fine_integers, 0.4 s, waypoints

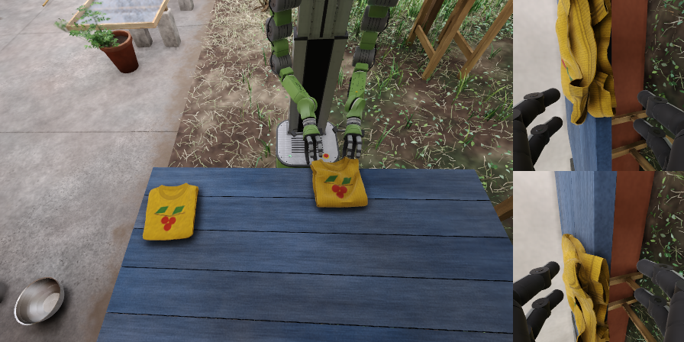R 568 -59 811, 93 10 -36, -36 -4 -93, 85, tips 18 -51 147, 18 51 147, -18 51 146, -18 -51 147. L 568 101 812, 92 -13 -36, -35 5 -93, 85, tips 19 51 146, 18 -51 147, -18 -51 147, -18 51 146. Base. Camera 1256 -228 1750, -55 -8 -83, -5 100 -6
56826,-5930,81065,-15379,13788,-9472,8543,1837,-5062,14659,1842,5081,14671,-1842,5062,14643,-1842,-5070,14669,56829,10076,81187,-13867,15928,-10970,8531,1868,5058,14637,1842,-5073,14668,-1842,-5081,14689,-1842,5065,14638,0,0,0

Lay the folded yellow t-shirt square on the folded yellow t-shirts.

61913,-5352,81052,-15017,14040,-9865,8563,1837,-5090,14657,1842,5123,14668,-1842,5104,14641,-1842,-5112,14666,61795,9448,81074,-13644,16014,-11192,8603,1867,5087,14635,1842,-5116,14665,-1842,-5124,14686,-1842,5107,14635,-20,0,0
